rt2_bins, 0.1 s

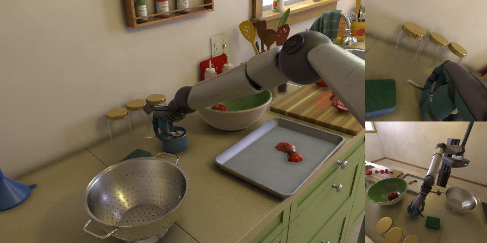R 527 -632 60, 26 -6 -96, 45 -88 18, 0, tips 18 36 106, 19 52 108, 6 44 67, -10 42 59, -22 41 53. Camera 351 234 567, 9 -88 -46, -100 -6 -8

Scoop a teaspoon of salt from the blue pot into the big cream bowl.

0 129 128 128 120 136 126 254 128 128 128 128 128 128 128 128 128 128 128 128 128 128 128
